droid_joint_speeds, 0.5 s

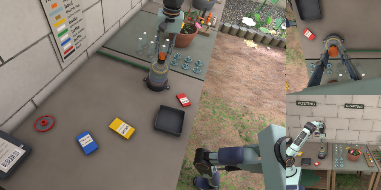R joints 51 45 31 72 -23 69 -117, 530 -326 205, 0 0 -100, 99 15 -1, 36. Torso joints 311. Base. Camera 468 301 666, 13 -62 -78, -95 -30 8

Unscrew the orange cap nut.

[0.03, 0.02, 0.05, 0.01, -0.04, -0.01, -0.28, 0.81, 0.000, 0.000, 0.000, 0.000]
